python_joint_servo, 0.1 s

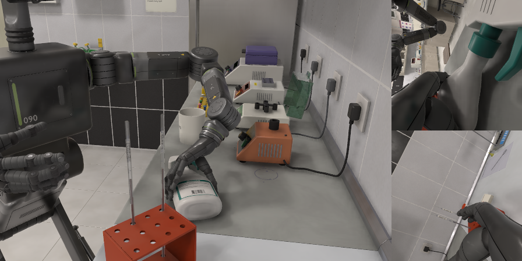R joints 11 22 12 142 -120 61 -86, 401 -147 1166, 28 95 15, 95 -25 -17, 96, tips 15 -12 123, 21 106 124, 4 106 125, -13 107 122, -28 104 102. L joints 94 60 -106 102 -43 46 57, 455 166 941, 49 -37 -79, 60 80 0, 96, tips 14 8 123, 21 -109 121, 4 -105 125, -13 -105 121, -28 -101 104. Torso joints 301. Camera 936 -383 1409, -61 70 -38, 75 66 1
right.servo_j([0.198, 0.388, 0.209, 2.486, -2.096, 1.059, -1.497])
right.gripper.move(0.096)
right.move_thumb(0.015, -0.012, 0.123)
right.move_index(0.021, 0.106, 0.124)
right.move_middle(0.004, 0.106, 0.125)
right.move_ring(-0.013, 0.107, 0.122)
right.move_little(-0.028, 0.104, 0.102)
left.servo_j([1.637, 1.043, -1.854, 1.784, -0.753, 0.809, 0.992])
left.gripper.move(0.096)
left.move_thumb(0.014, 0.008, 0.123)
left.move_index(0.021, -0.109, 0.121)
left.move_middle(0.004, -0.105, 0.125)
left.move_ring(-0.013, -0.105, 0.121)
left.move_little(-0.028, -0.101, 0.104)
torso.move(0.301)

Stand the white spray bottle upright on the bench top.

left.servo_j([1.643, 1.046, -1.849, 1.781, -0.748, 0.819, 0.994])
left.gripper.move(0.085)
left.move_thumb(0.015, -0.018, 0.126)
left.move_index(0.021, -0.096, 0.125)
left.move_middle(0.004, -0.090, 0.126)
left.move_ring(-0.013, -0.096, 0.123)
left.move_little(-0.028, -0.103, 0.104)
